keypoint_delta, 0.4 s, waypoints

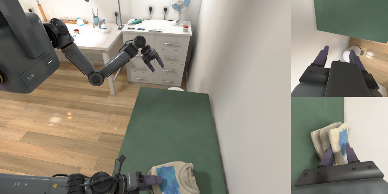R 32 626 192, 90 40 18, 39 -92 8, 39. L 76 556 879, 56 81 -18, -77 59 25, 69. Base. Camera 715, -1 69 73, 100 1 0

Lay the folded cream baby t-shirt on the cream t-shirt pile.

R498493500498506499502498500 L499499500500501501500502501 B500500500
